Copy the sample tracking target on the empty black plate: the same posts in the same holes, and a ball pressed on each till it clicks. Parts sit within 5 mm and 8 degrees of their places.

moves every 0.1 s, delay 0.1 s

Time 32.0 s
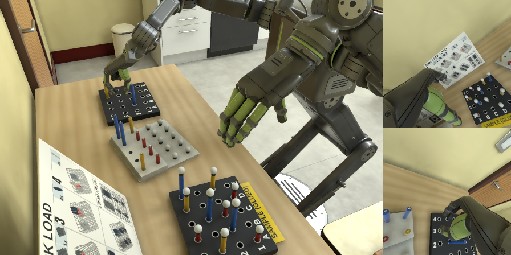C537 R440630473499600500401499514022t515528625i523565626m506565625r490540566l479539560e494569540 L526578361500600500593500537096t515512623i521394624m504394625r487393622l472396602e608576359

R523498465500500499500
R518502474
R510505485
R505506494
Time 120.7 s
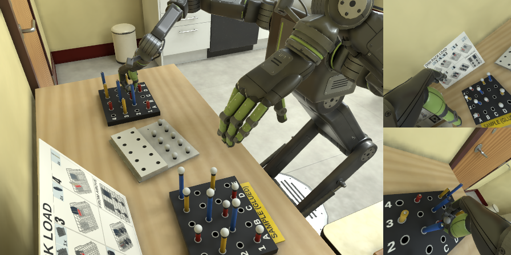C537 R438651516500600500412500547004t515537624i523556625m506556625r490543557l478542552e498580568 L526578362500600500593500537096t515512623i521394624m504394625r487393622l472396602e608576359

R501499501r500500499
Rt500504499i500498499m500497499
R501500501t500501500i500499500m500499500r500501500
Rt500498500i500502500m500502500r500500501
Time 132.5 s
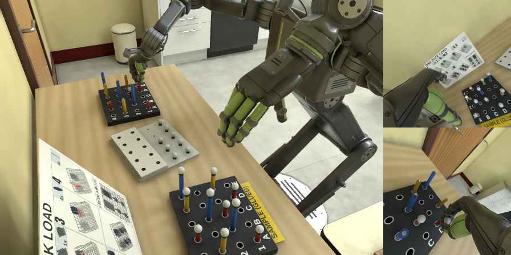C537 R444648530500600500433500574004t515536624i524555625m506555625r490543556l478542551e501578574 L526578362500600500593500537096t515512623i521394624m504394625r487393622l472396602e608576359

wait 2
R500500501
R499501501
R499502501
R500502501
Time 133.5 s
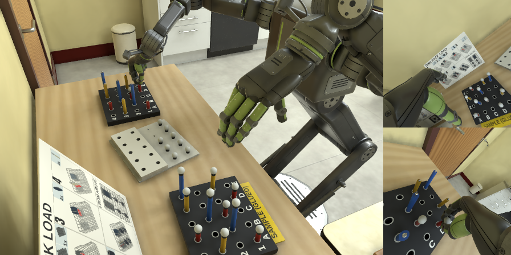C537 R444650530500600500433500574004t515536624i524555625m506555625r490543556l478542551e501579574 L526578362500600500593500537096t515512623i521394624m504394625r487393622l472396602e608576359

R501501501
R501502501
hold
hold
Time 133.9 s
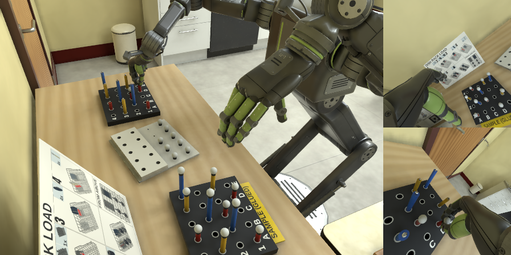C537 R444651530500600500433500574004t515536624i524555625m506555625r490543556l478542551e501580574 L526578362500600500593500537096t515512623i521394624m504394625r487393622l472396602e608576359

hold
R501500500t500503499i500498500m500498499
Rt500501500i500499500m500499500
R501500500t500498500i500502500m500502500
Rt500496500i500505500m500505500
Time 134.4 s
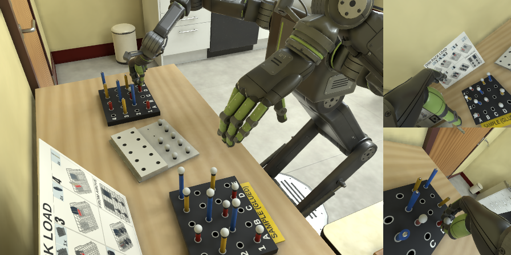C537 R444651530500600500433500574005t515535624i524555625m506555625r490543556l478542551e501580573 L526578362500600500593500537096t515512623i521394624m504394625r487393622l472396602e608576359

R502498499t500490500i501509499m500512500r500499502l500499501
R502495498i500512500m500511500r500497503l500498504
R501491499t500495500i500508500r500498506l500499503
R501488500m501502500r500499504l501499506
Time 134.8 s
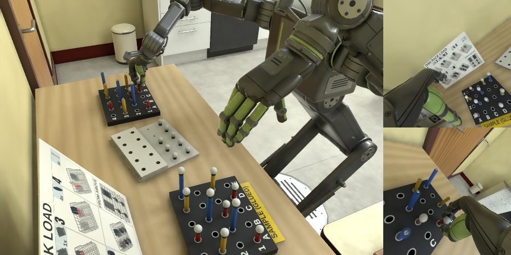C537 R444650530500600500433500574025t515526624i524565625m506567625r490540558l478540554e501579573 L526578362500600500593500537096t515512623i521394624m504394625r487393622l472396602e608576359

R501487501r500500503
R501489502r500500502l501499504
R501494502r500500502l500500502
Rr500500502l500500501
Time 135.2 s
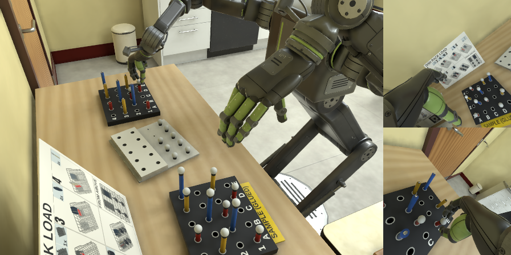C537 R444646530500600500433500574026t515526624i524567625m507567625r490540563l479539559e501578574 L526578362500600500593500537096t515512623i521394624m504394625r487393622l472396602e608576359

Rr500500502
Rr500500502
Rt500504500i500496500m500495500
R501498500
R501497500i500496500m500495500
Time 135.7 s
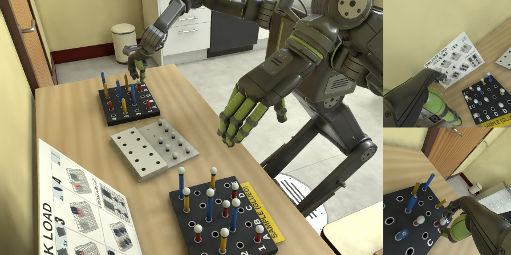C537 R444646530500600500433500574023t515527624i524565625m507565625r490540565l479539559e501578574 L526578362500600500593500537096t515512623i521394624m504394625r487393622l472396602e608576359

Rt500503500i500496500m500495500
R500498501t500503500i500496500m500495500
R500499501i500496500m500495500
Rt500503500i500496500
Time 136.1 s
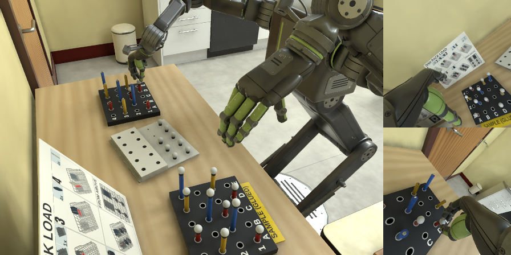C537 R444645530500600500433500574013t515531624i524560625m507559625r490540565l479539559e501577574 L526578362500600500593500537096t515512623i521394624m504394625r487393622l472396602e608576359

R501501501t500503500i500496500m500498500
R501502501t500503500
R501504501t500503500
R501507500t500503500
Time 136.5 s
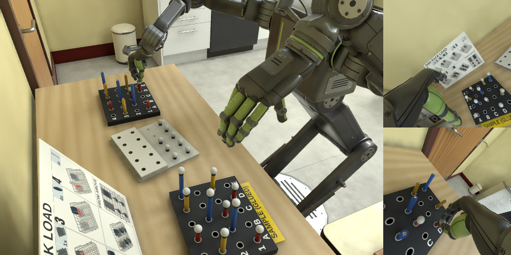C537 R444646530500600500433500574006t515535624i524556625m507555625r490540565l479539559e501578574 L526578362500600500593500537096t515512623i521394624m504394625r487393622l472396602e608576359

R501507500t500503499i499498499m500498499
R501506501t500505498i499497499m499495498r500501498l500500498
R501506501r500500497
Rl500500497
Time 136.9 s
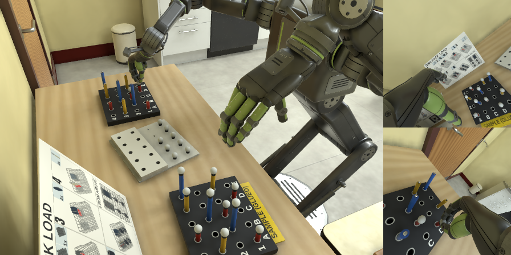C537 R444647530499600500433499574005t515535624i524555625m506556625r490541565l479539558e501578574 L526578361500600500593500537096t515512623i521394624m504394625r487393622l472396602e608576359

Rr500500498
Rt501506499m500496499
R502503501t501505499i500499500m500497499
R502495501t500502500m500499500
R502486500t500499500i500501500m500501500r500500501l500500501
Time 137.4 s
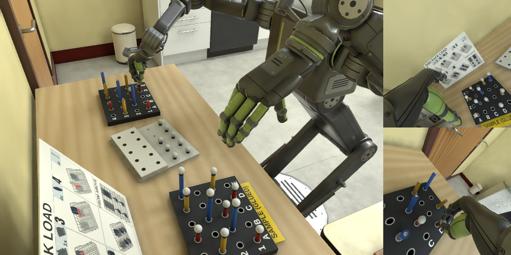C537 R444648530499600500433499574005t515535624i524555625m506556625r490540562l478539556e501578574 L526578361500600500593500537096t515512623i521394624m504394625r487393622l472396602e608576359

R505481495t500496500i500503500m500504500
R510483487500499500500t500490500i500512500m500512500r500500502l500500502
R517490473500497500500r500500502
R523497461500496500500i500509500l500500502
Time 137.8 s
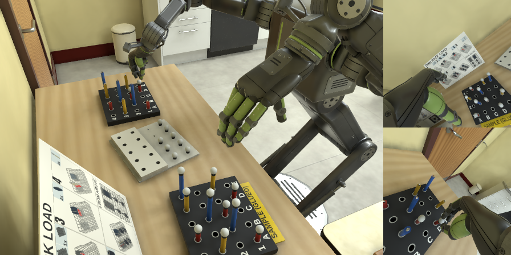C537 R446642527500600500432500574012t515532624i524558625m506560625r490540563l478539557e501576573 L526578362500600500593500537096t515512623i521394624m504394625r487393622l472396602e608576359

R526502454500494500500t500498500r500500502l501500501e489496471
R527504453500493500500t500499501l501500501
R526505452500493499500
R525506451500493499500
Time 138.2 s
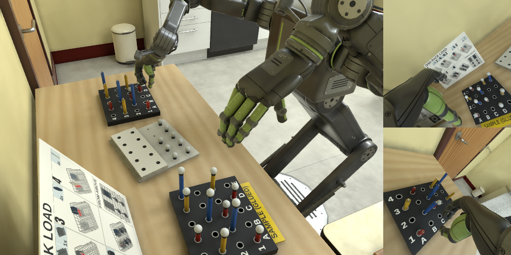C537 R456642509499600500427499568025t515527624i524567625m506567625r491540565l479539559e497575562 L526578361500600500593500537096t515512623i521394624m504394625r487393622l472396602e608576359

R521506450500493500500
R518507450499492500500
R515507449499492500500
R513506448499493500500
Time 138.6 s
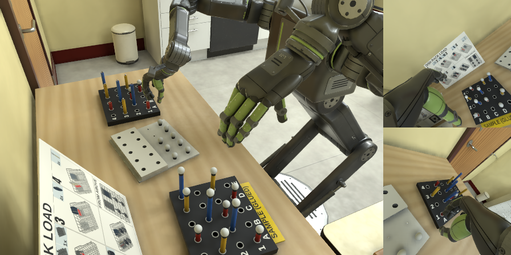C537 R466646484500600500419500558026t515526625i524567625m506567625r491540566l479539559e493577540 L526578361500600500593500537096t515512623i521394624m504394625r487393622l472396602e608576359

R511506447500493500500
R508507448500493500500
R507509452499494500500
R506510459499496500500
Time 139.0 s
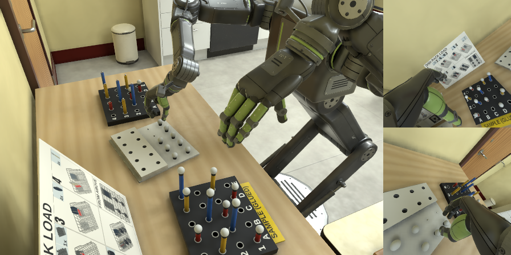C537 R470648464500600501414499551026t515526625i524567625m506567625r491540566l479539559e494580524 L526578361500600500593500537096t515512623i521394624m504394625r487393622l472396602e608576359

R505511472
R503510485499498501500
R501507496
R500504501
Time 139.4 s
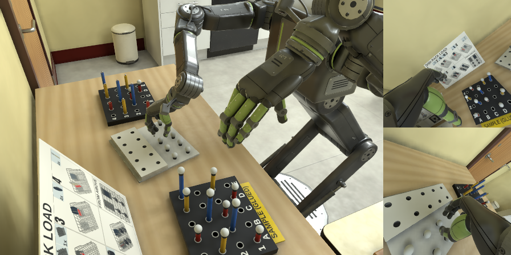C537 R472653450500600501412500547026t515526625i524567625m506567625r491540566l479539559e497584512 L526578361500600500593500537096t515512623i521394624m504394625r487393622l472396602e608576359

hold
R501500501
hold
hold
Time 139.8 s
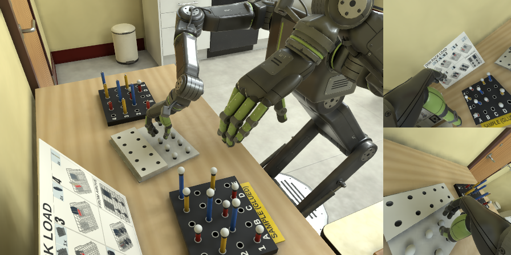C537 R472655450499600500411500547026t515526625i524567625m506567625r491540566l479539559e497585512 L526578361500600500593500537096t515512623i521394624m504394625r487393622l472396602e608576359

R501505501
R502511501
R502513501
R501511502
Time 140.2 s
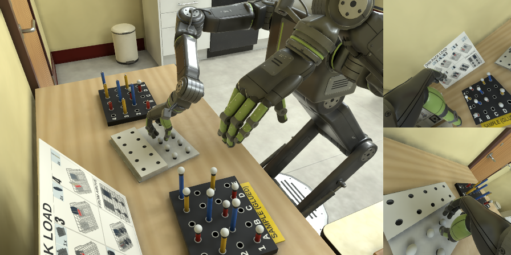C537 R472658450500600500411500546026t515526625i524567625m506567625r491540566l479539559e497587511 L526578361500600500593500537096t515512623i521394624m504394625r487393622l472396602e608576359

R501508502
R501505502
hold
R500499501
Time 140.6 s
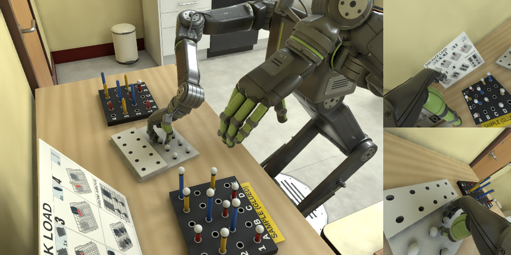C537 R472661450500600500411500546026t515526625i524567625m506567625r491540566l479539559e498588511 L526578361500600500593500537096t515512623i521394624m504394625r487393622l472396602e608576359

hold
hold
Rt500506500i500496500m501496500
hold
R501500501t500506500m500496500
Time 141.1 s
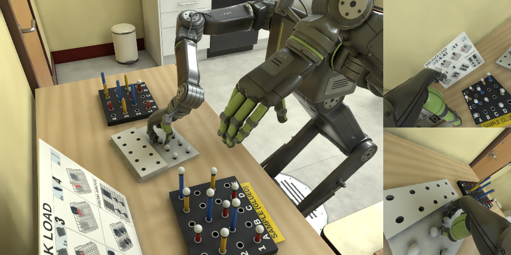C537 R472661450499600500411500546019t515530625i524565625m507564625r491540566l479539559e498589511 L526578361500600500593500537096t515512623i521394624m504394625r487393622l472396602e608576359

Rt500505500i500496500m500495500
Rt500505500i500496500
Ri500496500m500495500
Rt500503500i500496500m500496500
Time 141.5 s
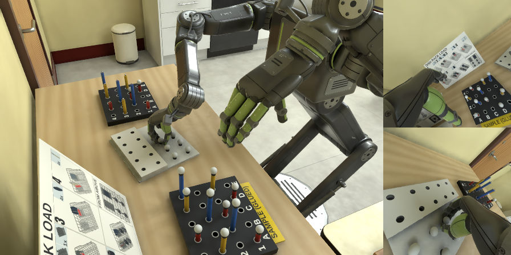C537 R472662450499600500411500546011t515535625i524561625m507560625r491540566l479539559e498589511 L526578361500600500593500537096t515512623i521394624m504394625r487393622l472396602e608576359

Rt500502499i500501500m500499500
Rt500507498i500499500m500498499r500500499
Rt501510497i499498499m500497498r500500497l500500497
hold
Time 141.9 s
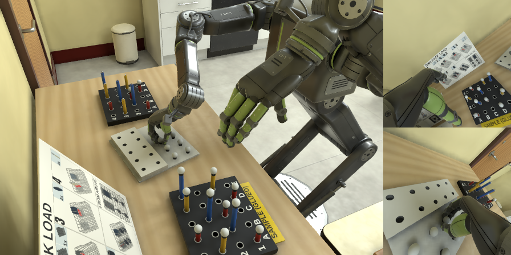C537 R472662450499600500411500546007t515538624i524560625m507559625r491540565l479539559e498589511 L526578361500600500593500537096t515512623i521394624m504394625r487393622l472396602e608576359

Rt500507498i499496499m499495498r500500497
R500498501r499500497l501501498
R499491502l501501498
R495482504500499500500r500500497l501501498
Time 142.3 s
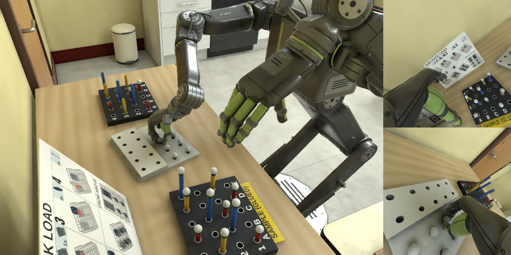C537 R472660450499600500411499546006t515538624i523559625m506558625r490540561l479540555e497588511 L526578361500600500593500537096t515512623i521394624m504394625r487393622l472396602e608576359

R483479510500497500500r500501497l500500498
R470480518500494500500
R460482525500492500500r500501497l500500498
R456483530500490500500
